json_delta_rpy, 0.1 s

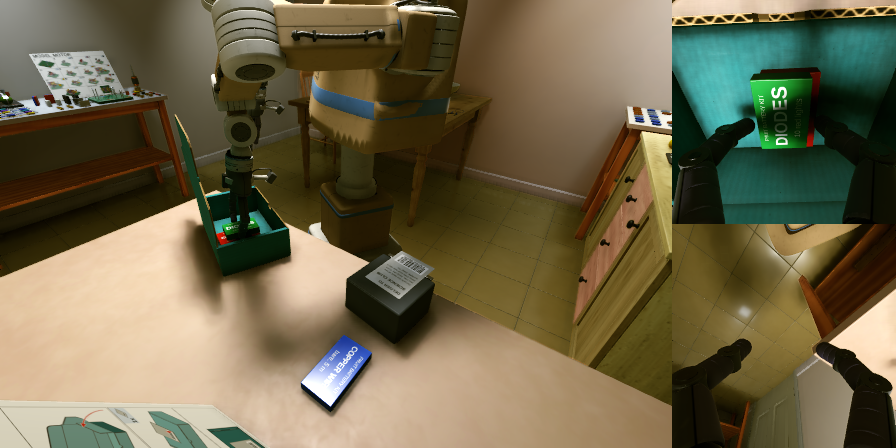R 271 -220 130, 16 -7 -98, 39 92 0, 64, tips 0 -40 146, 0 40 147. L 375 105 41, 17 2 -99, -13 99 0, 58, tips 0 38 146, 0 -37 146. Base. Camera 400 791 465, -32 -77 -54, -93 38 2

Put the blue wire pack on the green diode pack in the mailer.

{"left": {"position": {"x": -0.8, "y": 3.0, "z": 19.3}, "rotation": {"roll": 0.0, "pitch": 0.0, "yaw": 1.0}, "grip": 0.59, "thumb": {"thumb_x": 0.0, "thumb_y": 8.9, "thumb_z": 0.0}, "index": {"index_x": 0.0, "index_y": -8.9, "index_z": 0.0}}}
